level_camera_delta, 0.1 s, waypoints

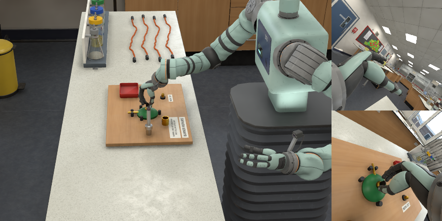R -58 1075 1887, -1 100 -2, -74 1 68, 21, tips 13 23 105, 20 56 106, 6 56 105. L 228 853 1234, -95 -11 29, 25 30 92, 81, tips 13 10 103, 18 -89 104, 3 -89 105. Base. Camera 1145, 1 51 86, 100 -1 0

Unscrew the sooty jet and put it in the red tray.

R501501499502544499501t500500500i500500500m500500500 L500500499500500500500 B500500500
